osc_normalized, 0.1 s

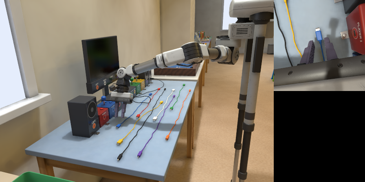R 762 412 57, 2 43 -90, 100 -2 1, 26. Base. Camera 301 1341 500, 34 -89 -29, -94 -34 -6

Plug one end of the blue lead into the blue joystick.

[-0.004, 0.026, -0.058, 0.000, 0.000, 0.000, 0.53, 0.000, 0.000, 0.000]
